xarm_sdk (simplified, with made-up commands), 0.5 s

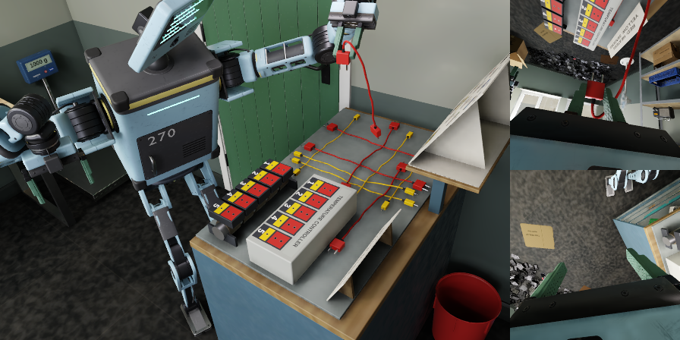R 321 -367 310, 0 0 -100, 0 100 0, 110. L 518 345 494, 37 -60 -70, 85 52 0, 31. Base. Camera 1303 -342 936, -71 36 -60, 52 85 -11
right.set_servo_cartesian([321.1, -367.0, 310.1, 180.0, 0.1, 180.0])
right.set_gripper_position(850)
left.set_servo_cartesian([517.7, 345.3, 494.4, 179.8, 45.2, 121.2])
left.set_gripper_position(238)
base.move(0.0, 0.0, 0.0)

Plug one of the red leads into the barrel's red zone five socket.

left.set_servo_cartesian([517.7, 345.3, 494.5, 179.7, 45.2, 121.1])
left.set_gripper_position(140)
